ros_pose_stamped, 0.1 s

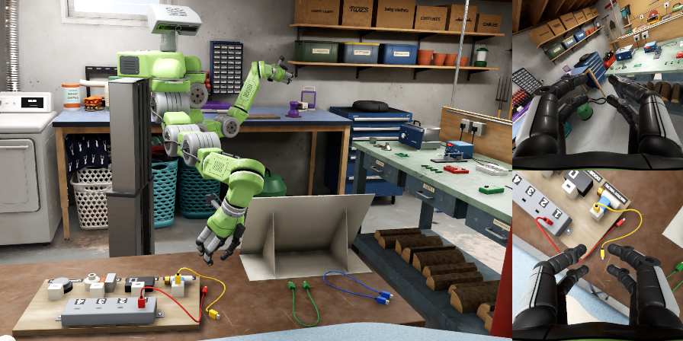R 308 -678 195, -34 24 -91, 63 77 -3, 30, tips 19 -23 147, 18 23 147, -18 23 147, -18 -23 147. L 503 641 583, 54 83 -11, 71 -52 -48, 29, tips 18 23 147, 18 -23 146, -18 -23 146, -18 23 146. Base. Camera 452 -1790 726, -4 96 -26, 100 5 4
right_pose: {position: {x: 0.3085, y: -0.6777, z: 0.1953}, orientation: {x: -0.331, y: -0.919, z: -0.059, w: 0.204}}
right_gripper: {position: 0.0299}
right_thumb: {thumb_x: 0.0187, thumb_y: -0.0233, thumb_z: 0.1468}
right_index: {index_x: 0.0184, index_y: 0.0227, index_z: 0.1468}
right_middle: {middle_x: -0.0184, middle_y: 0.0226, middle_z: 0.1468}
right_ring: {ring_x: -0.0184, ring_y: -0.0228, ring_z: 0.1468}
left_pose: {position: {x: 0.5032, y: 0.6407, z: 0.5832}, orientation: {x: -0.721, y: -0.180, z: -0.490, w: 0.456}}
left_gripper: {position: 0.0294}
left_thumb: {thumb_x: 0.0184, thumb_y: 0.0228, thumb_z: 0.1467}
left_index: {index_x: 0.0184, index_y: -0.0226, index_z: 0.1463}
left_middle: {middle_x: -0.0184, middle_y: -0.0226, middle_z: 0.1463}
left_ring: {ring_x: -0.0184, ring_y: 0.0226, ring_z: 0.1462}
base: {forward: 0.0000, left: 0.0000, turn_left: 0.000}

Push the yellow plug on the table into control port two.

right_pose: {position: {x: 0.3032, y: -0.6782, z: 0.1966}, orientation: {x: -0.331, y: -0.920, z: -0.061, w: 0.201}}
right_gripper: {position: 0.0302}
right_thumb: {thumb_x: 0.0187, thumb_y: -0.0234, thumb_z: 0.1468}
right_index: {index_x: 0.0184, index_y: 0.0229, index_z: 0.1468}
right_middle: {middle_x: -0.0184, middle_y: 0.0227, middle_z: 0.1469}
right_ring: {ring_x: -0.0184, ring_y: -0.0234, ring_z: 0.1471}
left_pose: {position: {x: 0.4963, y: 0.6408, z: 0.5859}, orientation: {x: -0.720, y: -0.182, z: -0.491, w: 0.456}}
base: {forward: 0.0053, left: -0.0005, turn_left: 0.021}
